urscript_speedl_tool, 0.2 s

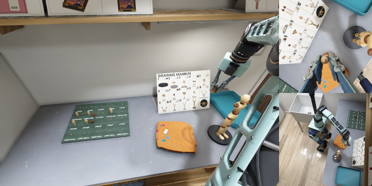R 401 386 518, -3 98 20, 79 14 -59, 18. Base. Head 3 39. Camera 1492, 0 63 78, 100 0 0

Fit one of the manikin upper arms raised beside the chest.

speedl(in_tool([0.109, 0.187, -0.105, -0.01, -0.06, 0.21]), a=5)
rq_move(255)
set_base([0.000, 0.000, 0.00])
set_head([0.00, 0.00])
